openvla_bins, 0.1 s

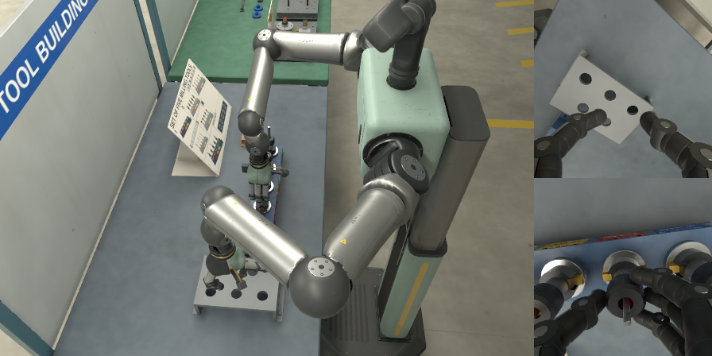R -18 49 1545, 4 66 75, -16 75 -65, 33, tips 0 -24 145, 23 16 145, 0 27 147, -23 16 145. L -95 260 1147, 4 65 76, -90 36 -26, 32, tips 0 26 145, 23 -103 129, 0 -24 146, -23 -102 129. Base. Camera 1346, -5 -66 -75

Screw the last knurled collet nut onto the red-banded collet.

128 128 128 130 155 159 37 128 128 128 128 128 128 128 128 128 128 128 128 128 128 128 128 128 128 65 128 128 128 128 128 128 128 128 128 128 128 128 128 128 128
